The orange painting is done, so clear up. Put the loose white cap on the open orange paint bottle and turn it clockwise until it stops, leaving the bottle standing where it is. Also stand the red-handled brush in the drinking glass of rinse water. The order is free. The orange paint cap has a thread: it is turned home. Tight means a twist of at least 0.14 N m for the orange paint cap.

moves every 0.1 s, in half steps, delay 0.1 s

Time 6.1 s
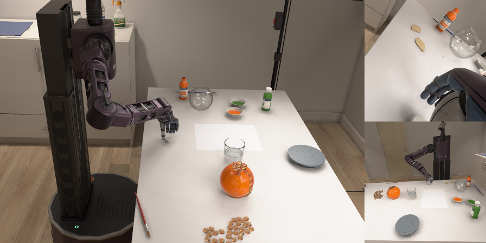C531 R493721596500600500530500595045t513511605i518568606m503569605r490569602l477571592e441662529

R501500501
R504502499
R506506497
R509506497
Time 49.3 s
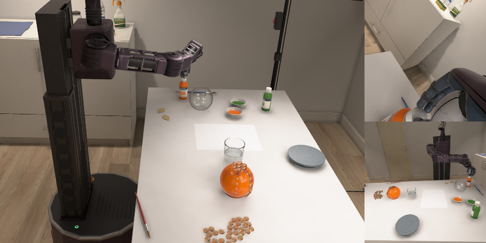C531 R509698700501600500468500595013t512527603i518550604m503554605r489548602l477549592e496652619

R499536501500588503500
R499536501500570503500
R499536501500552503500
R499536501499542504500t504511498i499496499m501495499
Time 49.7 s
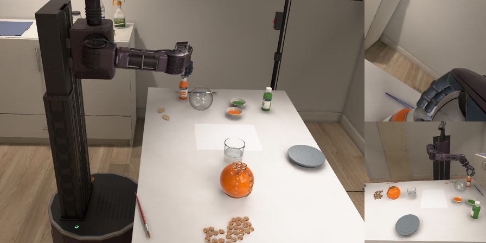C531 R508698701502600501521499598012t509527602i518550604m503554604r489548602l477549592e498647612

R500538503499540504500t505504500i499499500m500496500
R500538503497538503500
R500538503497540503500
R500538503499540504500
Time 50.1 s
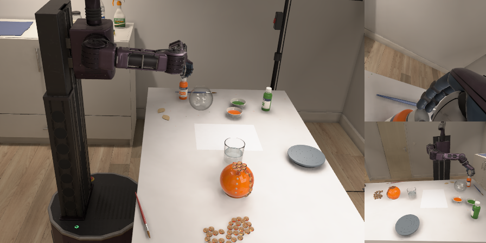C531 R508698701502600501546499589012t505527602i517549604m503555604r489548602l477549592e498647613

R501538501499540504500
R501536501499540504500
R500538503497540503500
R500538503500540503500
